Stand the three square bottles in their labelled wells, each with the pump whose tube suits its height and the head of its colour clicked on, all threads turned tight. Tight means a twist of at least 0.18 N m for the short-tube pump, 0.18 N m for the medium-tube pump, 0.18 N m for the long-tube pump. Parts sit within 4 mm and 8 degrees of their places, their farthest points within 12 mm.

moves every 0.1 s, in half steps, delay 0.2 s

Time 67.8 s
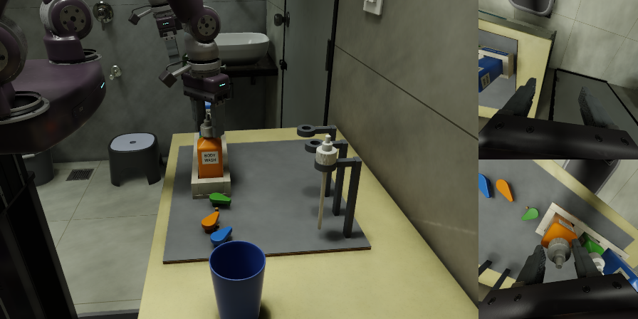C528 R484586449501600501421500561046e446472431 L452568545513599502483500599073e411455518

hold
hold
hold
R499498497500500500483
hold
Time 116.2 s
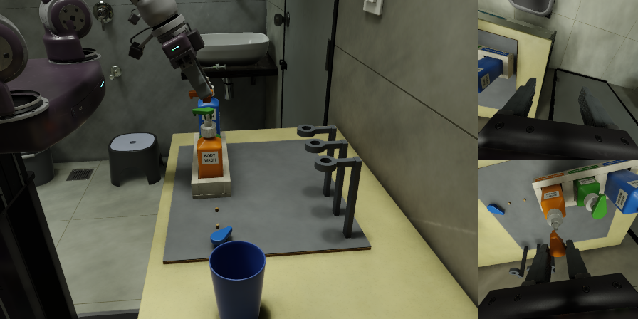C528 R484566449542591503492501600028e423460425 L452568545514599502483500599073e411455518

R499518497500500500500
R498514499
R498516499
R498516499
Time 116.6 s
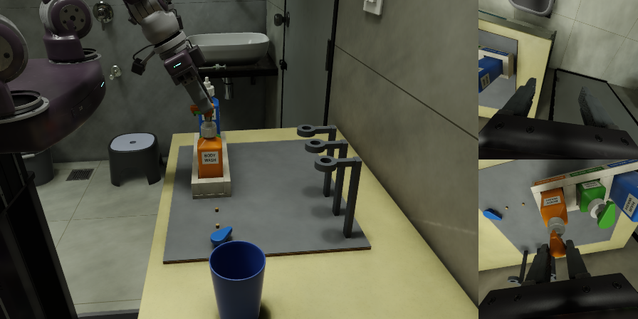C528 R484572449543590502493501600028e425464426 L452568545514599503483500599073e411455518

R498514499
R499520497
R499524497
R501526498
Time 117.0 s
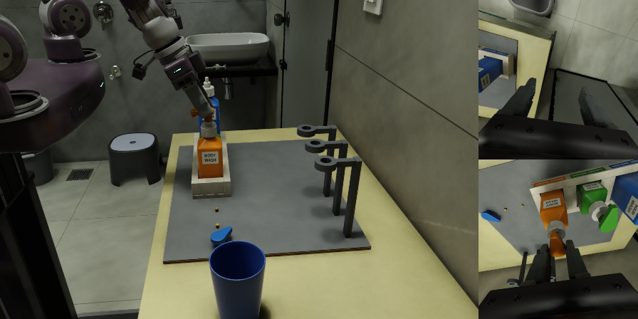C528 R483574449544590503493501600028e424466426 L451568545514599502483500599073e411455518

R501526498
hold
R499522497
hold
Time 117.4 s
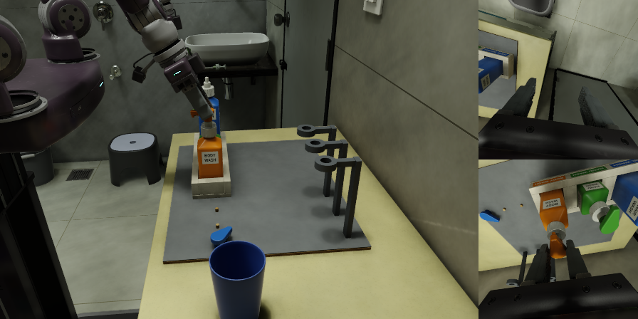C528 R484575449544590503493501600028e424467426 L451568545514599503483500599073e411455518

hold
R499510497
R499502497
R499502497
R499502497499500502515
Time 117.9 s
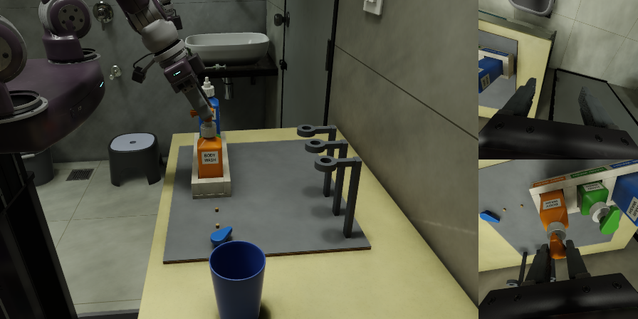C528 R484575449544590503493501600028e425467426 L452568545514599503483500599073e411455518

hold
hold
hold
R496494498
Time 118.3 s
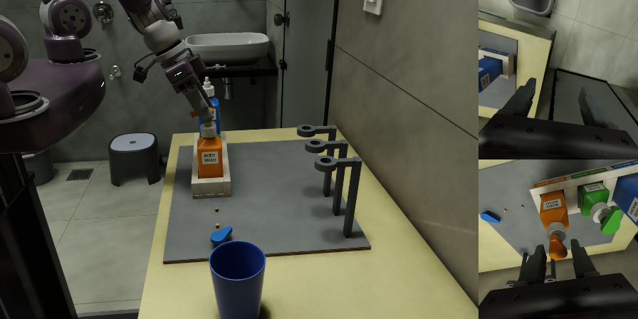C528 R484576449543590502493501600043e425466426 L452568545514599503483500599073e411455518

R487476494502502501500
R479458488503508504500
R484466468507526508500
R495486446513548515500
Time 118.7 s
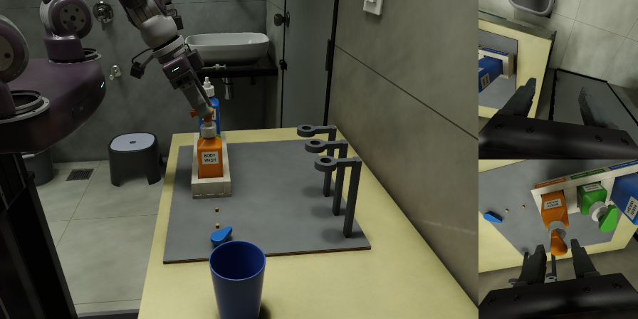C528 R482571448542591502495500600043e422462424 L452568545513599502483500599073e411455518

R509508431517566519500
R518526420516578521500
R524538418512584521500
R525542421511586519496e575524487 Le498500499
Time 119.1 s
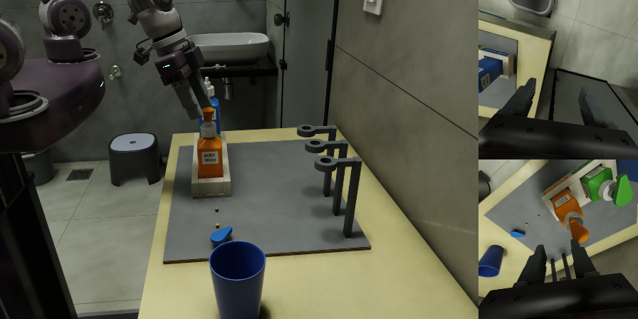C528 R483571434529596496542491590043e429459422 L452568545514599502483500599073e411455518

R523544424506586516500
R522548426502586514500
R521554428497586512500
R518558431492586512500
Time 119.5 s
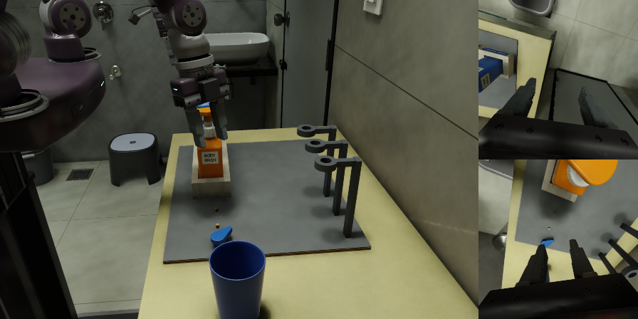C528 R488582417510599489589496545039e446466418 L452568545514599502483500599073e411455518

R513562435489586508500
R508568442486586507500
R504574451481586507500
R499576460478580505500
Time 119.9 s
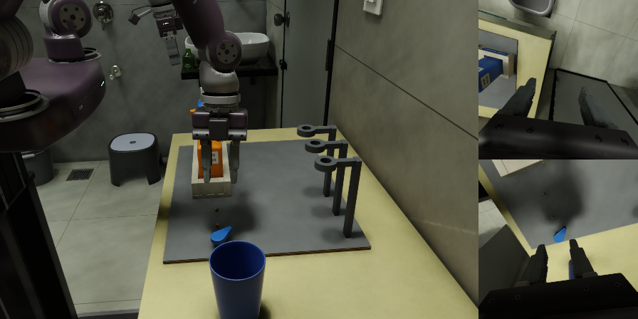C528 R492594405494598482599504489039e457476414 L452568545514599502483500599073e411455518

R495564473479562501500
R492548485485540499500
R493526492492518498500
hold
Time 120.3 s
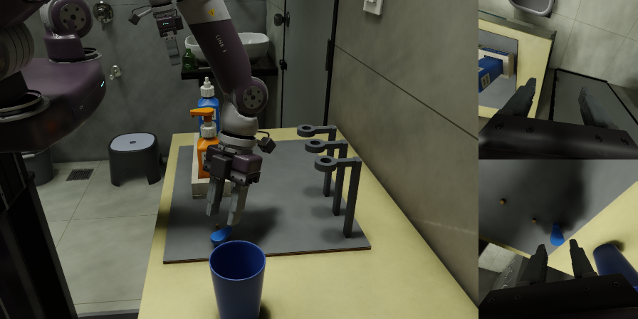C528 R491610398478594475578502437039e469495412 L452568545513599503483500599073e411455518

hold
hold
R493520497500502500500
R488538492
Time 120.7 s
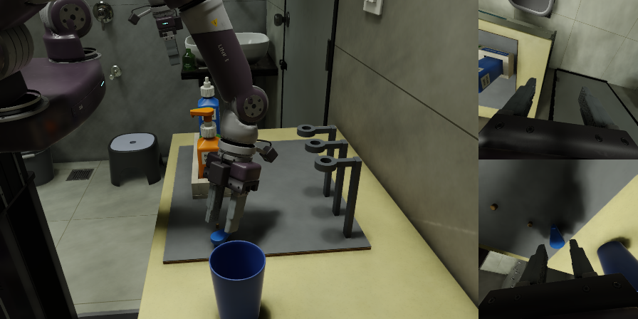C528 R491611397478594474577501436039e470496412 L452568545514599503483500599073e411455518

R489534490498502499500
R493522492
R495510497
R496502498
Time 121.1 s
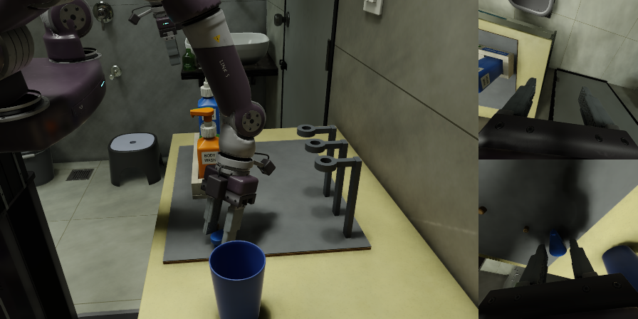C528 R489618396477594474576500435039e471501411 L452568545513599503483500599073e411455518

hold
hold
R498498499500500500479
hold
hold
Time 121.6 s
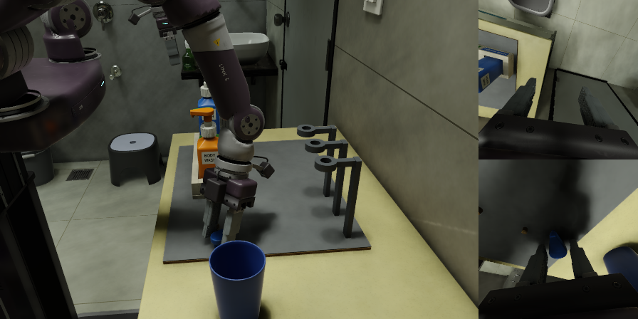C528 R489618395477594474576500435036e471502411 L452568545513599503483500599073e411455518

hold
R497494501
R498470504500496500500
R500444509500490500500
R507424528500472500500
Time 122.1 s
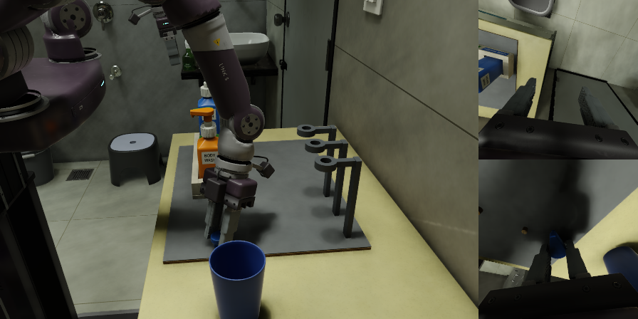C528 R489618396477594474576500435028e471502411 L452568545513599503483500599073e411455518

R512418548500452500500
R517422566499442502500
R518432577499440502500
R521440585500440500500
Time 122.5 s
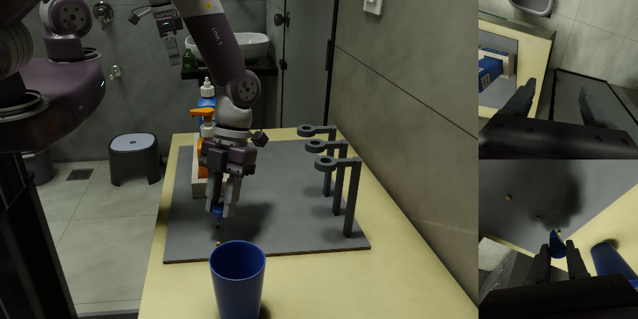C528 R492601403486594469591499458028e463486419 L452568545513599503483500599073e411455518

R522446588502440501500
R519448589501440503500
R516450592500440500500
R511450594500442500500
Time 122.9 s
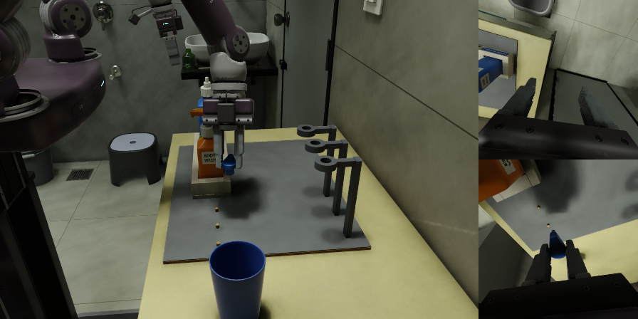C528 R496588422501594465600500502028e455478430 L452568545513599503483500599073e411455518

R503448595500440500500
R497448594502440501500
R490448595502440501500
R484448594502440501500
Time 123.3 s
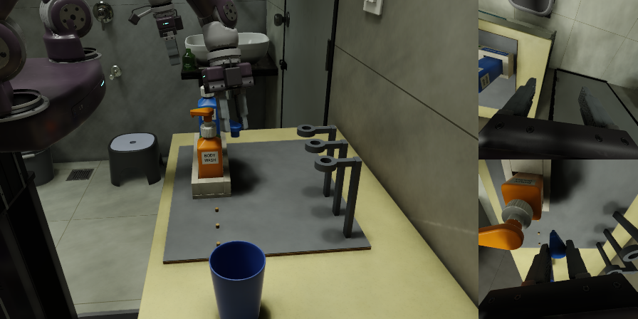C528 R498577443516594469589500546028e446472438 L452568545513599503483500599073e411455518

R476450593500440500500
R469450589500440500500
R464448589502440501500
R460450589502440501500
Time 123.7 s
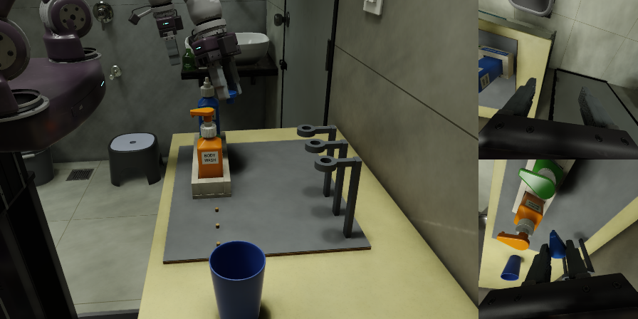C528 R495567461527594477563500577028e439468441 L452568545513599503483500599073e411455518

R458452588502440501500
R458456584502442501500
R460462579502448501500
R470482559500462500500
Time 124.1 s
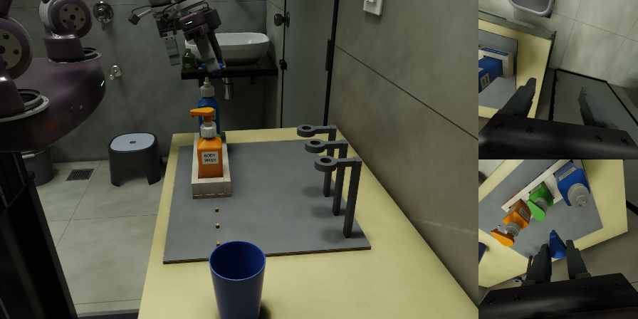C528 R486555483534594494517500598028e428462443 L452568545513599502483500599073e411455518

R481500535500478500500
R490504515502490501500
hold
hold
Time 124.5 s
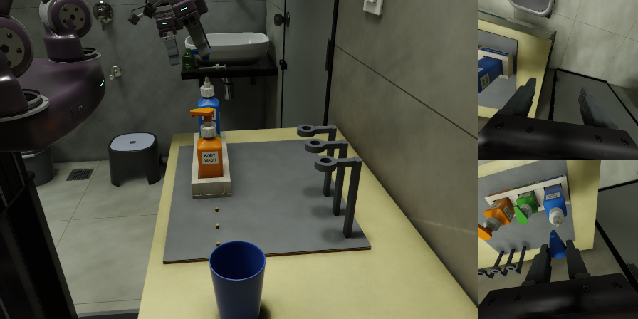C528 R480552495535594502493501600028e426462445 L452568545514599502483500599073e411455518

hold
R498498499
hold
R499510497
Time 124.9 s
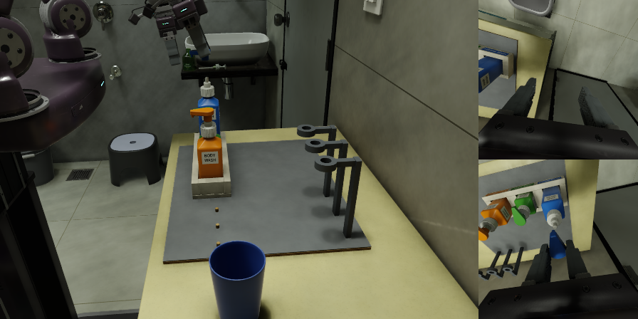C528 R480553495534594503492500600028e426462445 L452568545514599502483500599073e411455518

R500530496
R501542494500500500500
R501542494
R500534496
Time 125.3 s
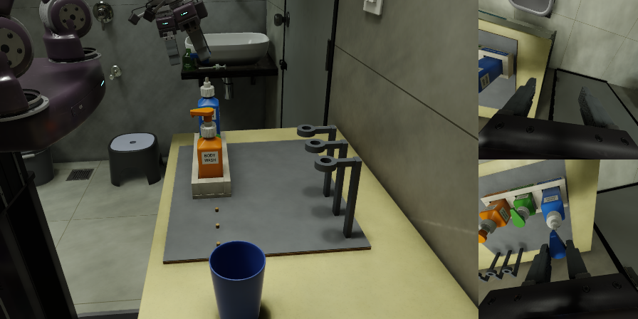C528 R480557495534594502492500600028e427464447 L452568545514599502483500599073e411455518

R499524497500500500500
R497518496
R496516498
R498514499
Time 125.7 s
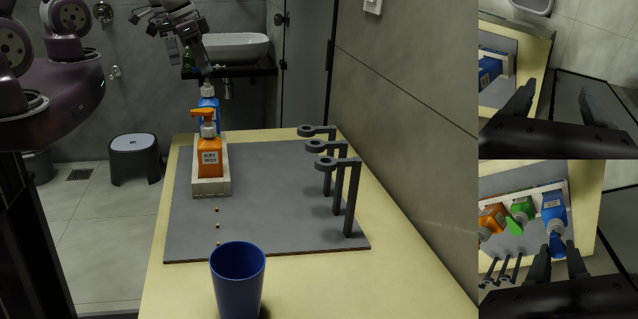C528 R481564494534594502492501600028e429466449 L452568545513599502483500599073e411455518

R499514497
R499516497
R497522496
R500526496
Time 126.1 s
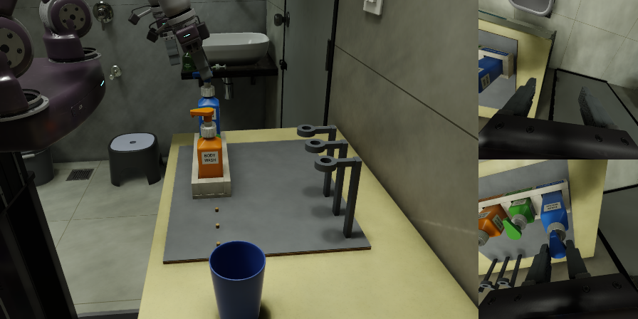C528 R481567495534594502492500600028e429468450 L452568545514599502483500599073e411455518

R502526496
R500528496
R500526496
hold
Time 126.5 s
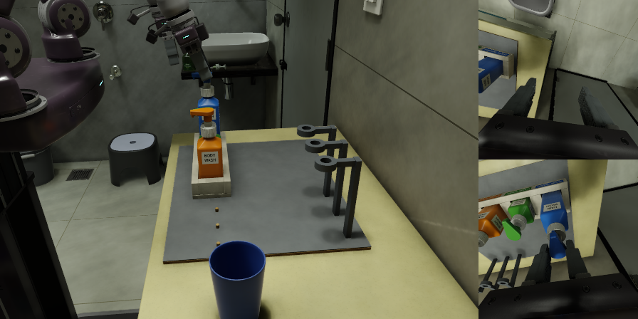C528 R480567495536593503492500600028e430468451 L451568545514599503483500599073e411455518

hold
R500512496
R500502496
R500500496
R499500497499500502515
